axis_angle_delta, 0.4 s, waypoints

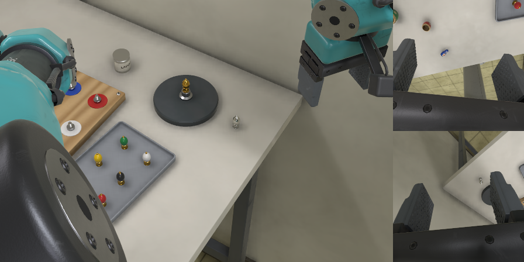R 568 -176 1030, 0 0 -100, 11 99 0, 71. L 672 256 980, 0 0 -100, 0 -100 0, 94. Camera 160 283 1621, 55 -33 -77, -50 -87 1

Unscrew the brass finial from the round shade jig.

right position: 6.8 2.0 -3.2; rotation: 0.00 0.00 -1.00 31.4; gripper: 3.0
left position: 0.0 0.0 0.0
